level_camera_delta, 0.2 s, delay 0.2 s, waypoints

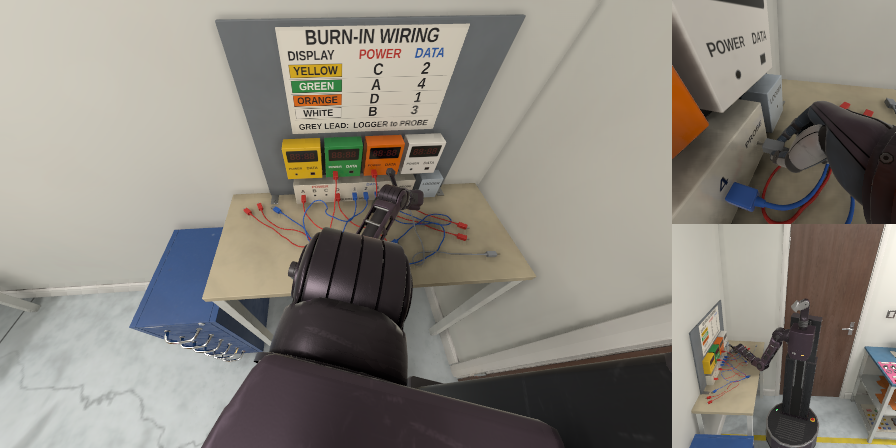R 247 561 555, -1 75 66, 100 0 1, 4, tips 13 27 104, 13 50 106, 6 38 53, -8 36 47, -18 35 43. Base. Head -78 52. Camera 606, 0 79 61, 100 0 0

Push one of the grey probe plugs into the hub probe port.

R498501507500500500496t505530485i506470483m500500500r500500500l500500500 B500500500
